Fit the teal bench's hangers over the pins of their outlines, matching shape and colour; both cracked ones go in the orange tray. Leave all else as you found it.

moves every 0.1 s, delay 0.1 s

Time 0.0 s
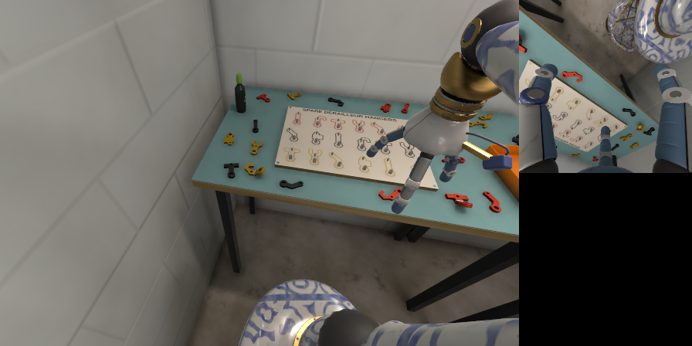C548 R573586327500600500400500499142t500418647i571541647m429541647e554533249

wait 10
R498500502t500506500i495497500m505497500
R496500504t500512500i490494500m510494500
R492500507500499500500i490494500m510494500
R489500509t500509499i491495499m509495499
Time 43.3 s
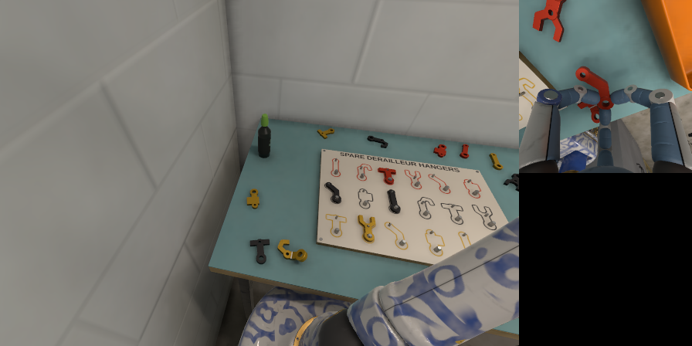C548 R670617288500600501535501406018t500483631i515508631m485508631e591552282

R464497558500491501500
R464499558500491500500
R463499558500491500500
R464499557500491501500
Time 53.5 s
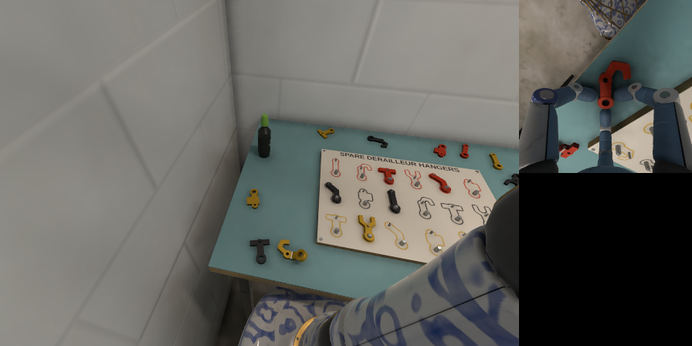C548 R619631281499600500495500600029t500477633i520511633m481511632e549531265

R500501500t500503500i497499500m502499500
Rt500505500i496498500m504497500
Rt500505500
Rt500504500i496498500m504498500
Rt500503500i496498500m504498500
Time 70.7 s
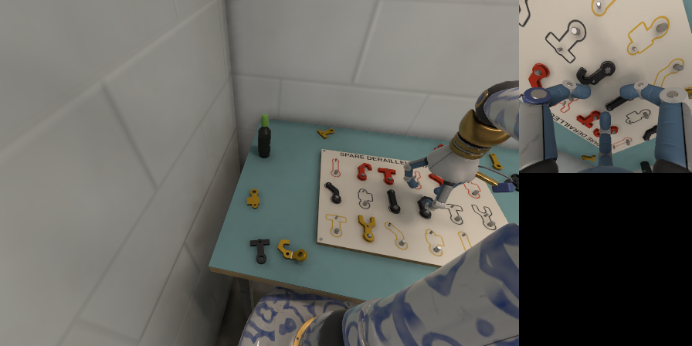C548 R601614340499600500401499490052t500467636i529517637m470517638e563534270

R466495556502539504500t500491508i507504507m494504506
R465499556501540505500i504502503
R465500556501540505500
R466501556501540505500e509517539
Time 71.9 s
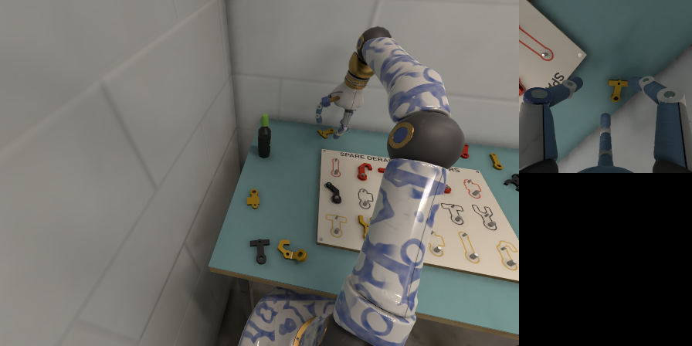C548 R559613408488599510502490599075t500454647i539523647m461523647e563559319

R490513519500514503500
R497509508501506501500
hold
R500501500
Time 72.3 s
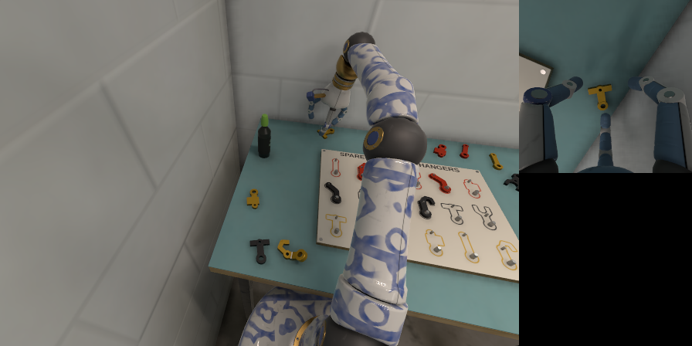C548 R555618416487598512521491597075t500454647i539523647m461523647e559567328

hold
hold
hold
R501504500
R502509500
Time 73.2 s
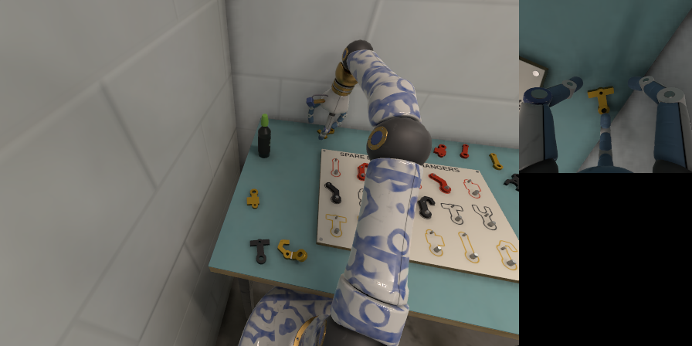C548 R556623416487598513521490597075t500454647i539523647m461523647e560566327

R498504497
R494502493500501501500
R490502490
R489500488
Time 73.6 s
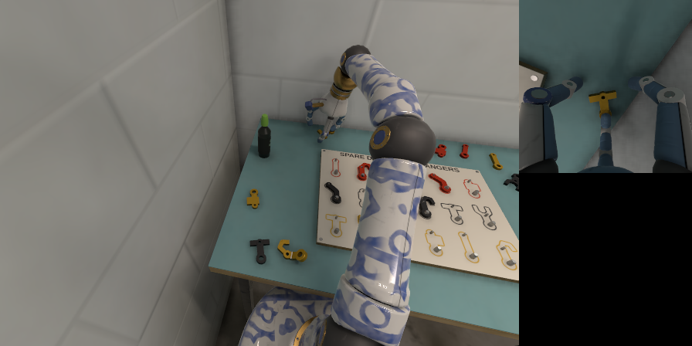C548 R554625415487598513521490597075t500454647i539523647m461523646e561564326

R488500487m499499500
R488500487
R489500487e502490490
R491500489
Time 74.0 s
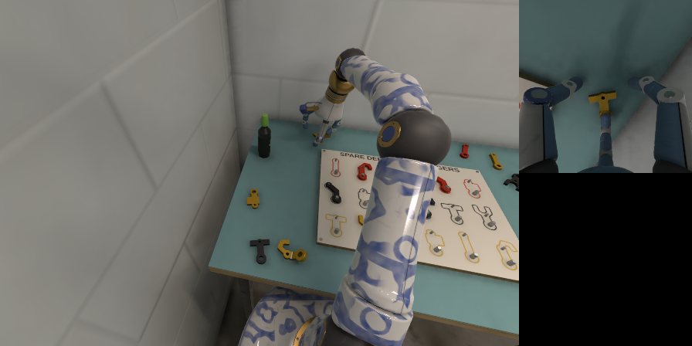C548 R550625410486598513522490597075t500454647i539523647m461523646e560558321

R494500492
R496499496
R498496498m500499501
R499492499
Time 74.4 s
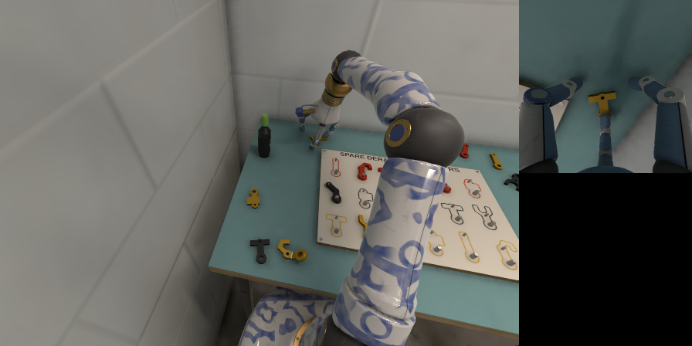C548 R547624406486598513522490597075t500454647i539523647m460523646e560555318

R500493500
R500497500m501500500
hold
hold
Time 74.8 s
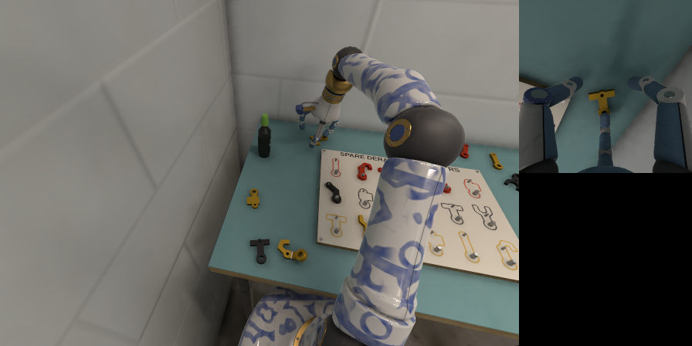C548 R547622406486598513522490597075t500454647i539523647m460522647e560555317

R500498500500499500500t500503498i498499498m503499497
R501497500t500508493i493496492m508496491
R502496501499499499500t500511489i489494487m511494487
R503495501t500512487i489494488m510494488
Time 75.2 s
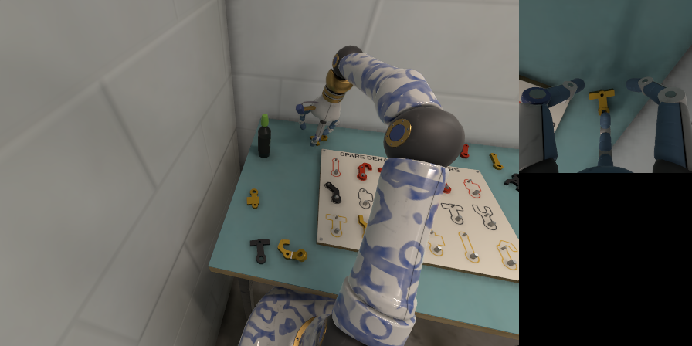C548 R547622406486598513521491597063t500460643i535520642m466519642e560555317

R505495503498499497500t500511492i490495493m509495493
R509496503497498496500t500507496i491495497m509495497
R512498505496497495500i495497499m505497499
R515500506495497494500t500502500i496497500m504498500
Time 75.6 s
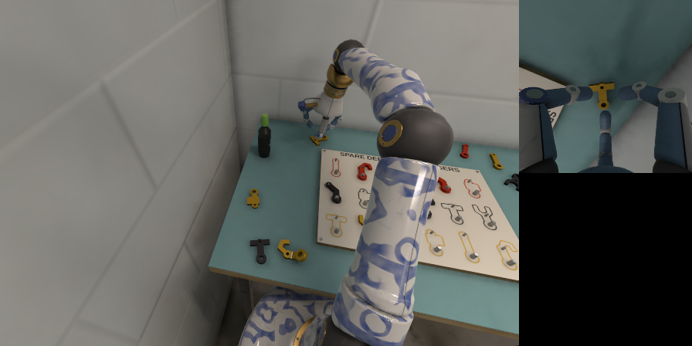C548 R550620407490599509518493598037t500472633i523513633m478513633e559557320

R514502506495497494500t500505500m502499500
R513503506495497494500t500497501i496497499m504498499
R510504504496497495500t500503497i492495496m508495496
R507506503497498496500t500501499i499500499m501500499
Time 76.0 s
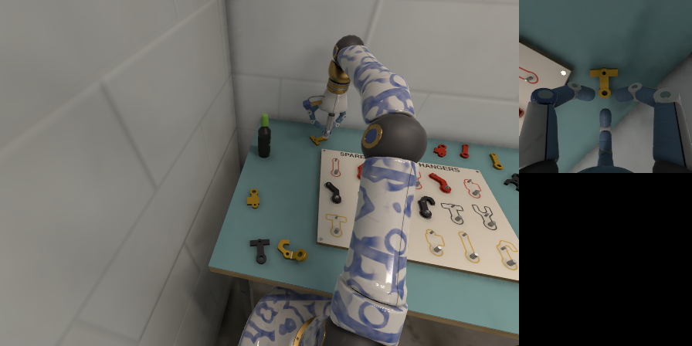C548 R556620409498600502514499599031t500474633i519511632m481511632e557564327

R505506501t500507497i495498497m504498497
R502505501t500502501i504503502m496502502
R501503500t500501501i503502502
R500502500
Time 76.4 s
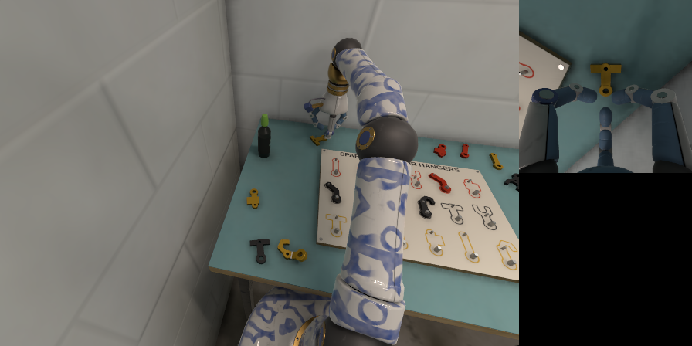C548 R557623410500600500512500599024t500478631i516510631m483510631e556568329

R500501500
hold
hold
R500505500
R501510500
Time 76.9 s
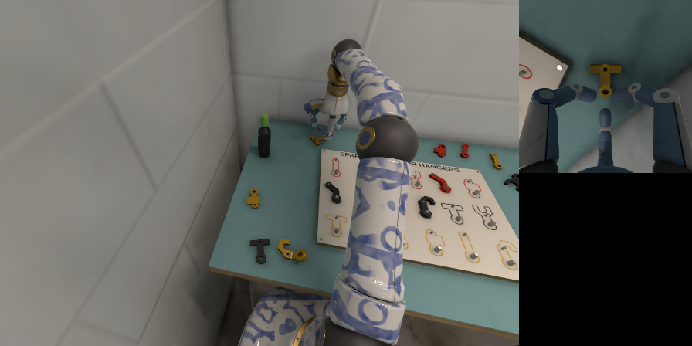C548 R557623410500600500512500599028t500477632i519511633m481511632e556568329

R501514500
R501515500
R500512499
R500508500
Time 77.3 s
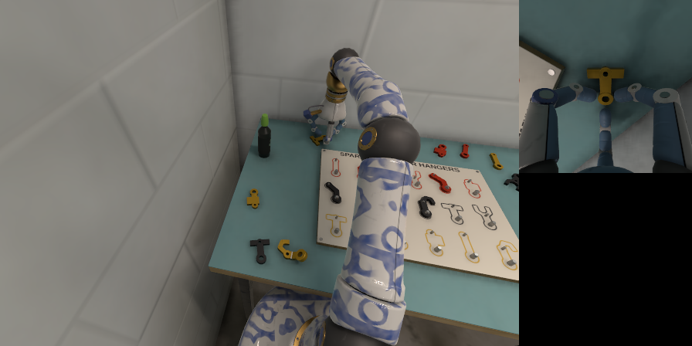C548 R558629410500600500512500599028t500477632i519511633m481511632e557568329

R500504500
hold
hold
Rt500505500i496498500m504498500
hold
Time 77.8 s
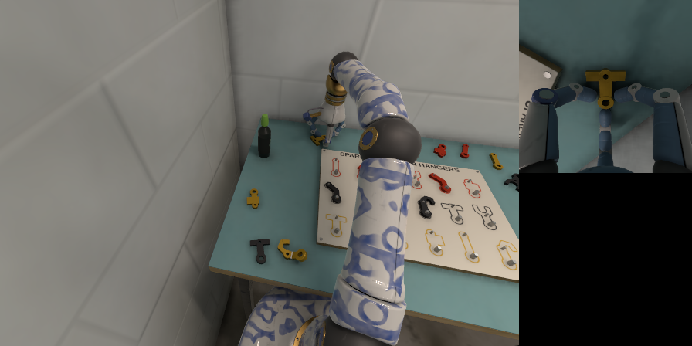C548 R558631410500600500512500599028t500478632i519511632m481511632e557568329

Rt500505500
Rt500504500i496497500m504498500
Rt500498500i501500500m504498500
Rt500500499i497498498m503498498
Rt500505496i492495494m507496494
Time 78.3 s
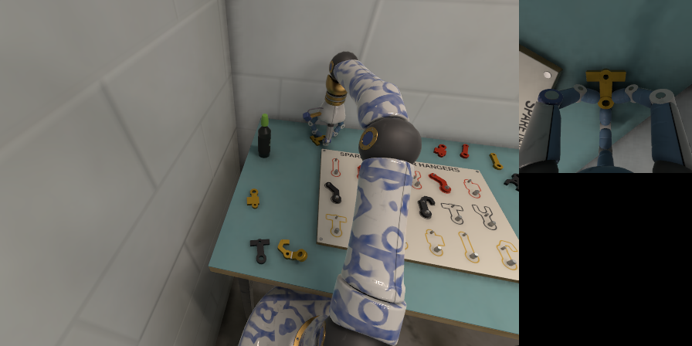C548 R558630410500600500512500599020t500482633i516509633m485509633e557568329

Rt500510494i487492491m511494491
R500496500t500507496i491495494m507496495
R500488500t500506497i492495495
R499478494500504500500
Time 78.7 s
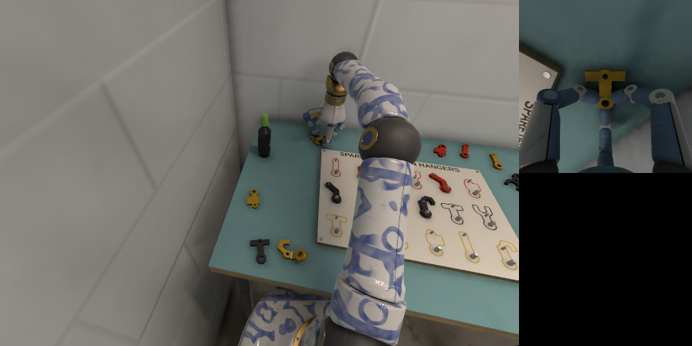C548 R558630410500600500512500599018t500483631i515509631m486508631e557568329

R498470483500512500500i491495495m507496496
R497468466500523500500
R494475449500534500500t500507496i491494494m508495495
R493485437499543500500i490493494m509495495
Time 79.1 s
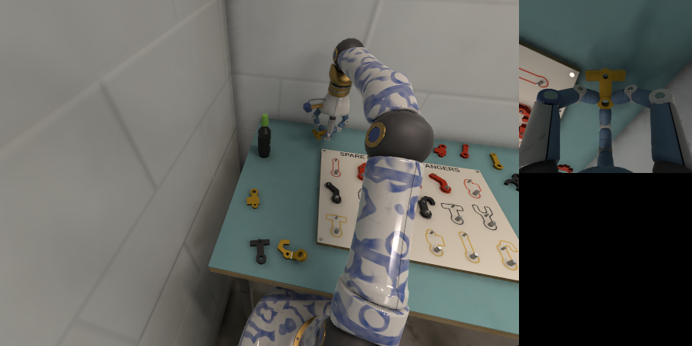C548 R557620403500600500529500596018t500483631i515509632m486508631e557559322

R492493432499547500500t500508495i489493492m510494493
R492498432499547501500t500509494i488492491m511494492
R492499432499547501500
R493499431499547501500
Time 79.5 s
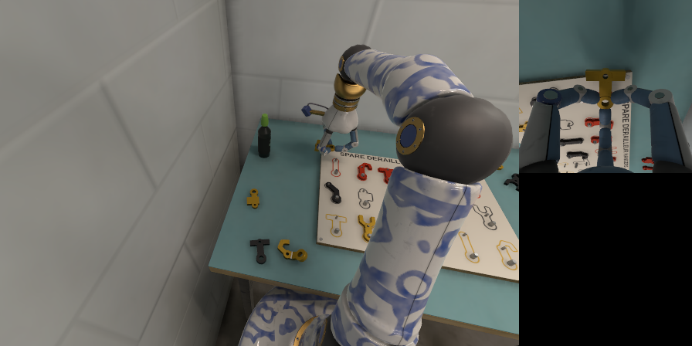C548 R554616376501600501580499560017t500483632i515509632m486508631e550539296

R493499431499547500500m511494493
R492499431499548500500
R492500432499547501500
R493503433498546501500e469499442
